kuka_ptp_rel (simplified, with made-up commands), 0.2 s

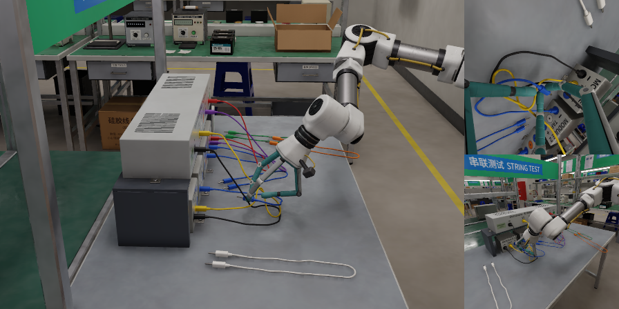R joints 111 24 -116 109 53 -68 99, 734 -5 835, 60 -1 -80, 80 -1 60, 13, tips 0 -16 168, 9 9 198, -10 1 196. Torso joints 223. Base. Camera 736 1152 1460, 4 -92 -40, -100 -4 0

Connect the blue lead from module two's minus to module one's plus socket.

PTP_REL {A1 -1.00, A2 -2.94, A3 1.20, A4 -6.98, A5 1.54, A6 1.69, A7 -3.21}
GRIP(0.0)
